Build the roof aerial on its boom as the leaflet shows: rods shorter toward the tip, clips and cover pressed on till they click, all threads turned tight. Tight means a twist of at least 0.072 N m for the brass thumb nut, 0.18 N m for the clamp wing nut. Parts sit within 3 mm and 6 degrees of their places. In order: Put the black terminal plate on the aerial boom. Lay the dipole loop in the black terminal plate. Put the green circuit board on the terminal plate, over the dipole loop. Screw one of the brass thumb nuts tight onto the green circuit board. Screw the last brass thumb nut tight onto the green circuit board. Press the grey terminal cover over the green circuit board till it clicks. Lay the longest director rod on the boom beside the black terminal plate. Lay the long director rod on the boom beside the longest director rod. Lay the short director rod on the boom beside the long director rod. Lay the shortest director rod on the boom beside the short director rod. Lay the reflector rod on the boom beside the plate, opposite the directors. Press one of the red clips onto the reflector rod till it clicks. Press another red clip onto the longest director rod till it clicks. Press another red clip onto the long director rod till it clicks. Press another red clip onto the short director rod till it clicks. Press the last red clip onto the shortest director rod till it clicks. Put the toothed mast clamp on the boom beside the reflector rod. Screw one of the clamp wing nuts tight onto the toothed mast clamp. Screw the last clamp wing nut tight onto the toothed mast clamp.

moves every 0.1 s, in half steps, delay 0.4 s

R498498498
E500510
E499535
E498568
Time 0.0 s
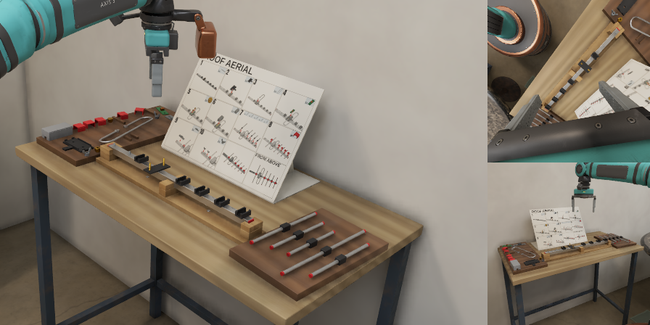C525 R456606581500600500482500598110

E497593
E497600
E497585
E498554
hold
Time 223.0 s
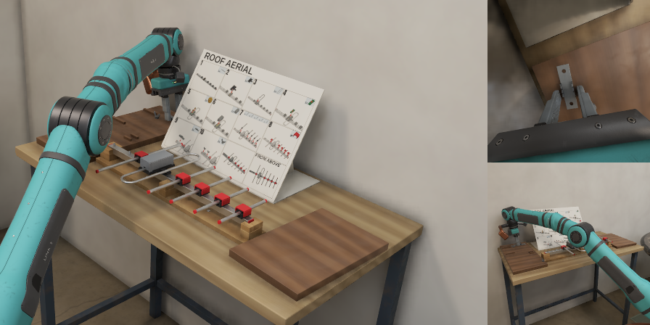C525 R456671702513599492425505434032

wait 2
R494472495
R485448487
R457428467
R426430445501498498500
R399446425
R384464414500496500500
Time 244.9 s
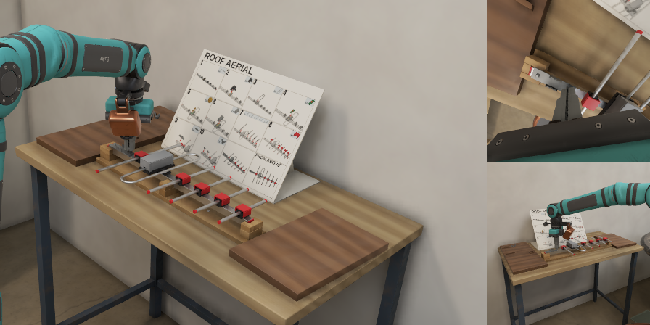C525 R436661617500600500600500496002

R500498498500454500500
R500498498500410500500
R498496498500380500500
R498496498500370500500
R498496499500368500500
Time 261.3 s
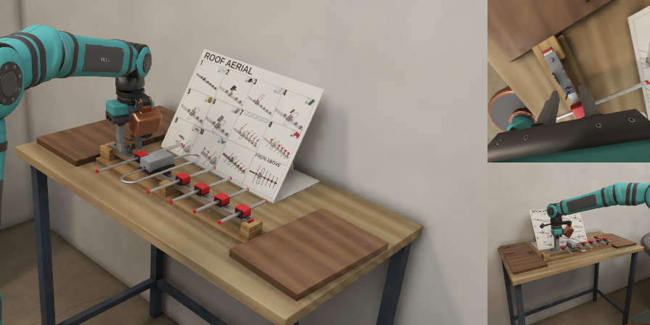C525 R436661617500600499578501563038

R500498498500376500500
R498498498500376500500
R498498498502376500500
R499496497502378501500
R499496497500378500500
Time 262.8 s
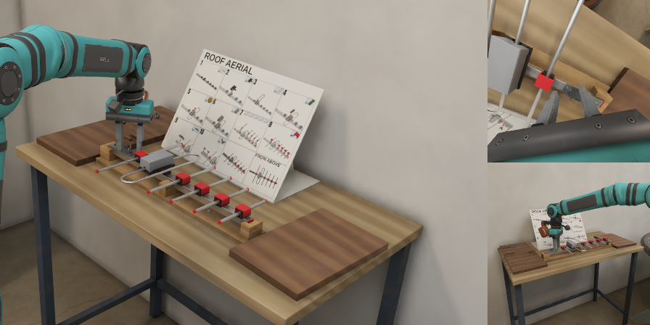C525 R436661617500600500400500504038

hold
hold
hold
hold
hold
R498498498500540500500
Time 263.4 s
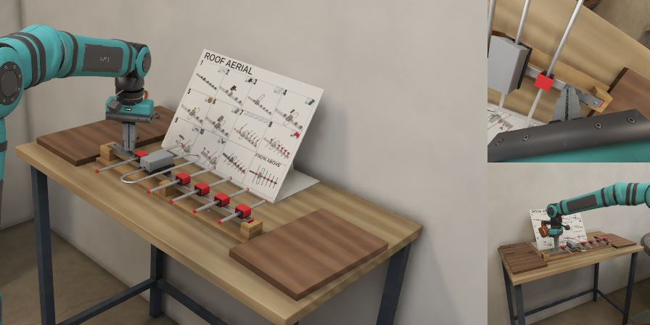C525 R436661618500600500400500504002

R498498498500582500500
R498498498500610500500
R499498498500614500500
R499498498500616500500
R499498498502610499500
R500498497501576499500
hold
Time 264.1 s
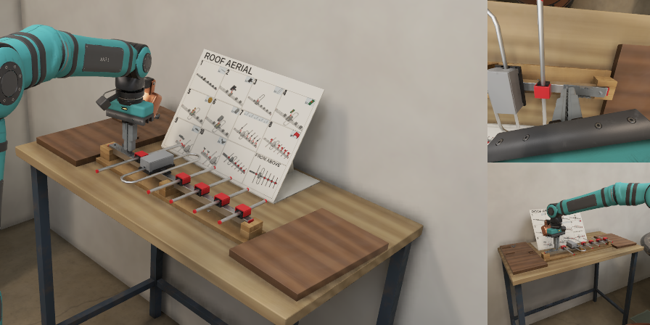C525 R436661618500600500414500551002

R499498497498512499500
hold
hold
R499498497500502500510
R499498497500502500508
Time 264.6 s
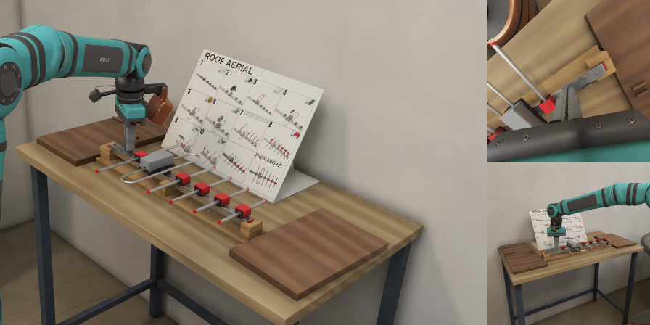C525 R436661618500600500457499590002

hold
hold
hold
hold
R499472497
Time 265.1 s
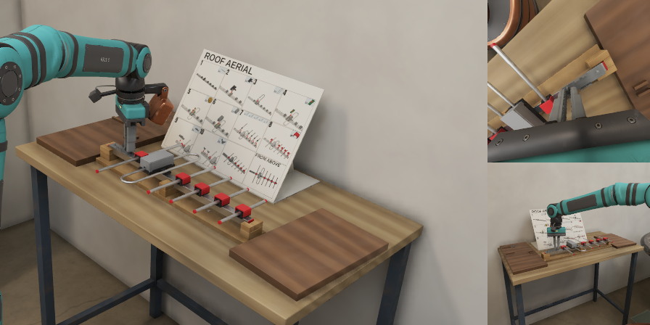C525 R436661617500600500458500591010

R500452504500496500500
R501448540503478499500
R503466583500456500504
R507484623500430500500
R509494637500412500500
R510496643502402501500
R509498643503400500505
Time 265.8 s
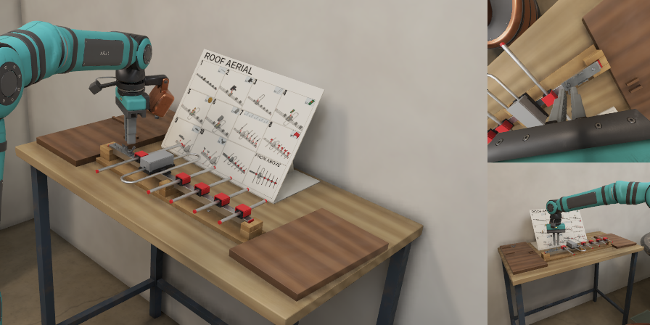C525 R437655619500600500455500589010

R509498644502400499500
R508498644502400499500
R510498643500400500500
R509502642500400502500
R509508640502400502500
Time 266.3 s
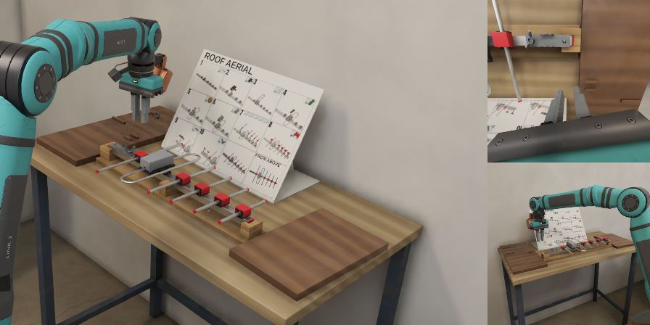C525 R439653650500600500409500542019

R508514636502404500500
R507528620502422501500
R507544598500446500500
R505550561500470500500
R502548528
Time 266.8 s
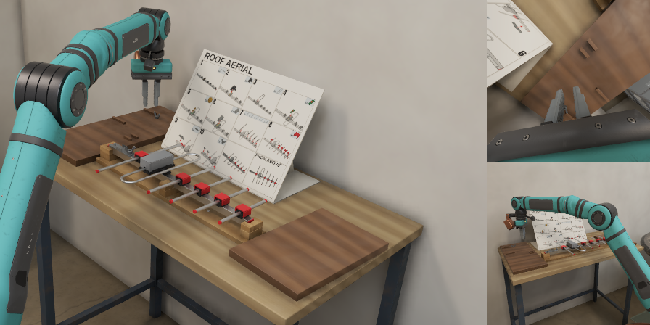C525 R441653683499600500406499465019

R499528504
hold
hold
hold
R501508496501502499500
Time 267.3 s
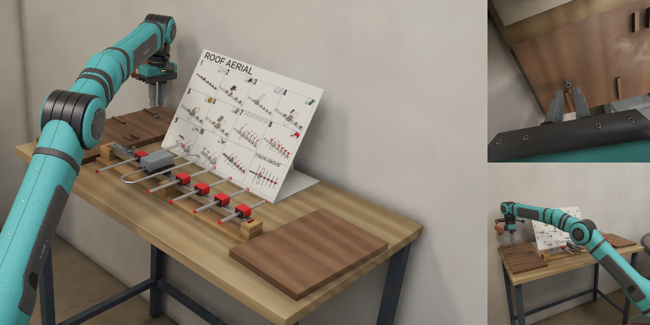C525 R443663703499600499428499431019

R503518494501504499500
R500522494
R500518497
R499510499
hold
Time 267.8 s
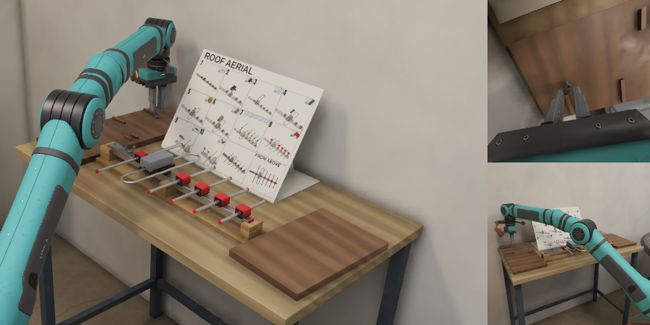C525 R443665703500600500428500431019

hold
R498494496501500501481
hold
hold
hold
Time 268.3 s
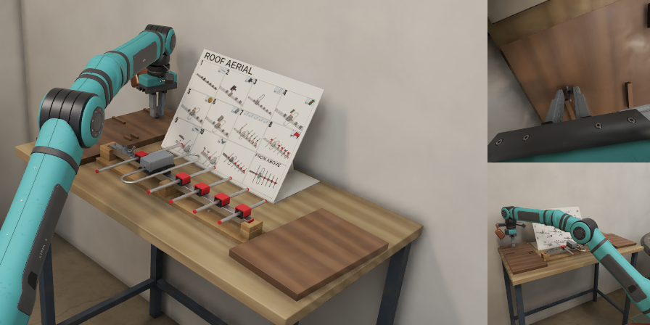C525 R443670703500600500427500432019

hold
hold
hold
hold
hold
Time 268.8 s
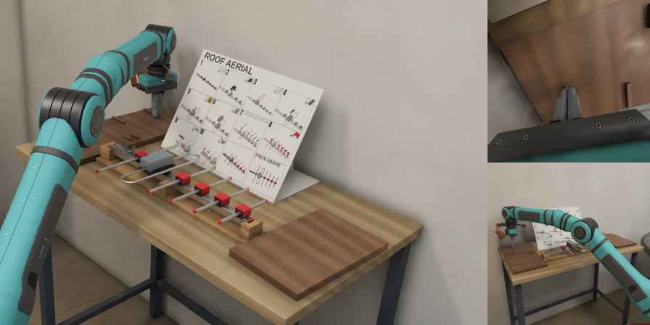C525 R443669702499600501427500432002

hold
R496470496501488499500
R494444489501472499500
R479420461501446499500
R466420428499426499500
R449436395499412498500
R440456378500406500500
R435478367500402500500
R434488362498400500500
R437494359498400500500
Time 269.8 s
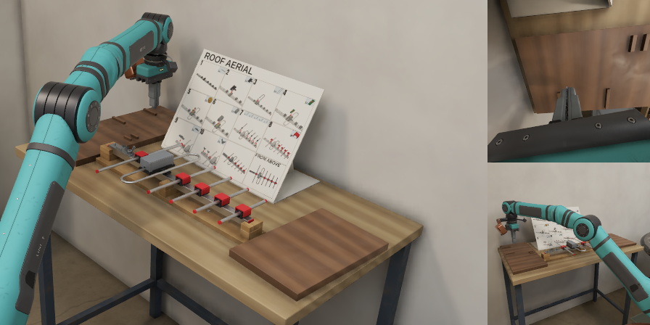C525 R440658697500600501449501414002

R446496355498398500500
R459496350500398500500
R476496348500400500500
R499500357500406500500
R518506374499414499500
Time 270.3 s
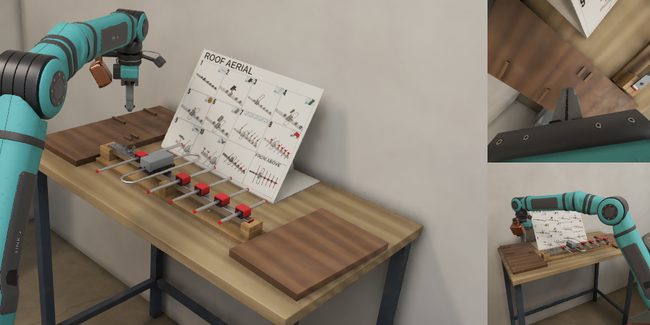C525 R426653667500600501524501403002

R522518411497438500500
R516526447497464499500
R507524479497484499500
hold
hold
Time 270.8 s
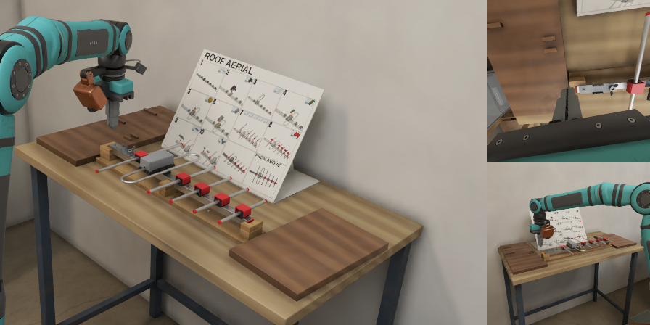C525 R422654635500600502585501447002

hold
hold
R499500498
R499502498
R499504498
R499506498
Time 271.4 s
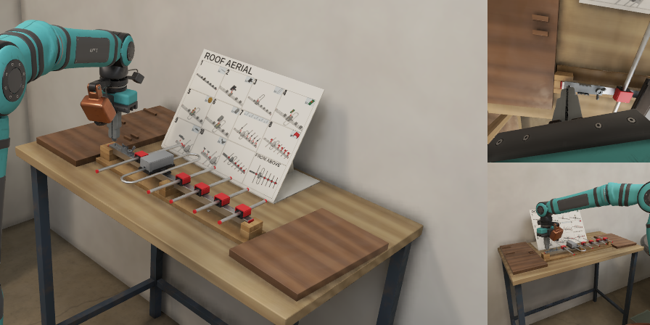C525 R425658628500600500593500462002

R499506498
R499506498
hold
hold
hold
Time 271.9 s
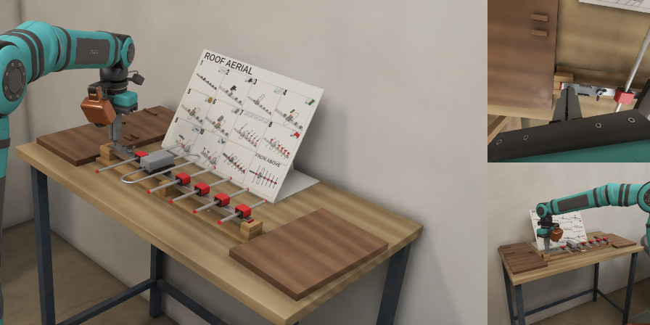C525 R425659628500600500592500462002

hold
R499496498502546499500
R499496498502592499500
R499496498502624499500
R499496498500630500500
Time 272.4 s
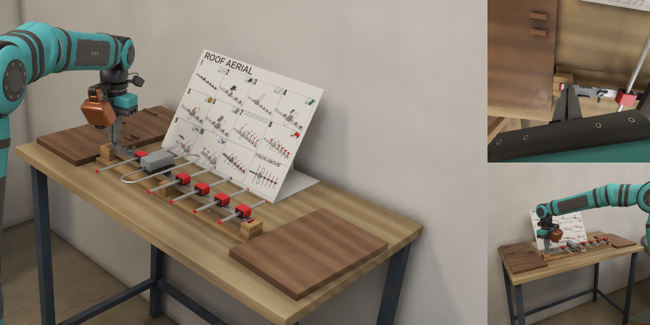C525 R425660628500600500592500462002

R499496499501632501500
R499496497502632501500
R499496497503632499500
R500496498500632498500
R500496498500632500500
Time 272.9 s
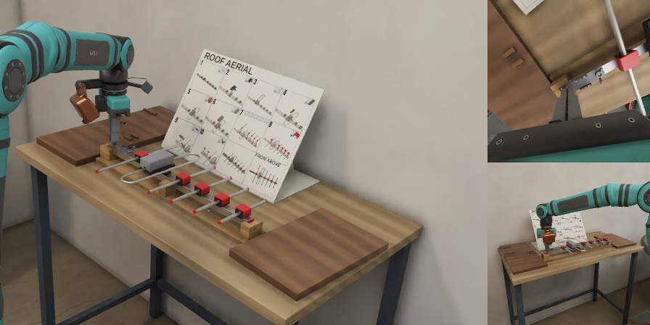C525 R425660628500600500540500408002

R499496498500632500500
R498496497501632497500
R497496497500632497500
R498496496498630499500
R499496497500630500500
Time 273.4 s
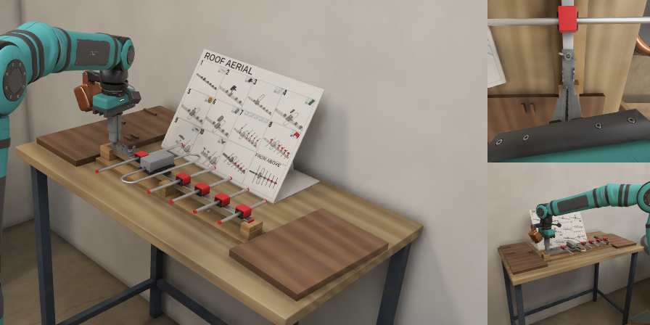C525 R425660628500600500441500419002

R498496498500632500500
R498496498500632498500
R498496498500632498500
R499496498499632498500
R499496498500632500500
